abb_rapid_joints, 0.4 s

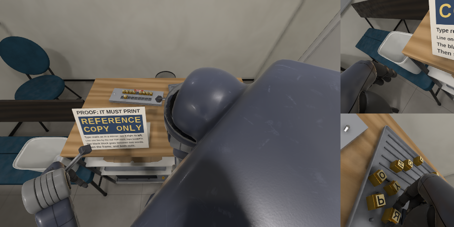R joints 82 -2 -24 113 -17 -76 5, 225 -530 27, -19 -7 -98, 36 -93 0, 9, tips 15 29 124, 16 63 126, 6 44 71, -10 40 62, -21 39 57. L joints -34 17 -6 108 -21 -95 33, 428 4 97, 0 0 -100, -100 0 0, 96, tips 15 12 123, 21 -106 124, 4 -106 125, -13 -107 122, -28 -104 102. Torso joints 587. Base. Head -62 54. Camera 66 -66 639, 27 -52 -81, -88 -47 0
T_ROB_R: MoveAbsJ [81.9,-2.4,-23.5,113.1,-17.0,-75.9,5.2], vmax, fine, tool0;
T_ROB_R: g_MoveTo 8.8;
T_ROB_R: Set_thumb [15.2,29.4,124.4];
T_ROB_R: Set_index [15.6,62.7,125.7];
T_ROB_R: Set_middle [6.3,43.7,71.0];
T_ROB_R: Set_ring [-10.0,40.1,62.5];
T_ROB_R: Set_little [-21.1,39.3,56.8];
T_ROB_L: MoveAbsJ [-33.8,17.1,-6.3,108.3,-21.2,-95.4,32.6], vmax, fine, tool0;
T_ROB_L: g_MoveTo 96.0;
T_ROB_L: Set_thumb [15.0,12.0,123.1];
T_ROB_L: Set_index [21.1,-105.7,124.2];
T_ROB_L: Set_middle [4.0,-106.2,125.3];
T_ROB_L: Set_ring [-12.6,-106.9,121.5];
T_ROB_L: Set_little [-28.2,-104.4,102.2];
Set_torso [587.1];
Set_base [0.0,0.0,0.0];
Set_head [-62.1,54.0];

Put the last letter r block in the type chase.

T_ROB_R: MoveAbsJ [81.7,-1.8,-23.6,113.8,-16.9,-77.1,5.2], vmax, fine, tool0;
T_ROB_R: g_MoveTo 0.0;
T_ROB_R: Set_thumb [15.3,33.3,123.4];
T_ROB_R: Set_index [16.2,57.8,124.0];
T_ROB_R: Set_middle [6.3,43.6,68.7];
T_ROB_R: Set_ring [-10.0,41.1,60.5];
T_ROB_R: Set_little [-20.6,40.3,55.6];
Set_base [0.2,0.1,0.0];
Set_head [-61.9,54.0];
